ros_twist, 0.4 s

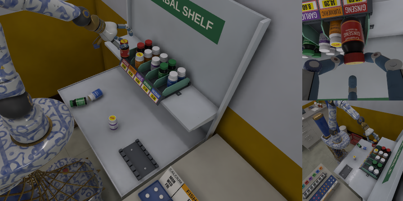R 593 122 1132, 75 -5 -66, 43 80 43, 48, tips 0 -26 147, 28 16 147, -32 19 146. Base. Camera 142 -658 1728, 42 50 -76, 81 -59 5

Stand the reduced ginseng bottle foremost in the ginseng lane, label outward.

twist: {linear: {x: 0.068, y: 0.019, z: -0.003}, angular: {x: 0.02, y: 0.01, z: 0.17}}
gripper: {position: 0.033}
thumb: {thumb_x: 0.000, thumb_y: 0.000, thumb_z: 0.000}
index: {index_x: 0.000, index_y: 0.000, index_z: 0.000}
middle: {middle_x: 0.000, middle_y: 0.000, middle_z: 0.000}
cmd_vel: {linear: {x: 0.000, y: 0.000}, angular: {z: 0.000}}
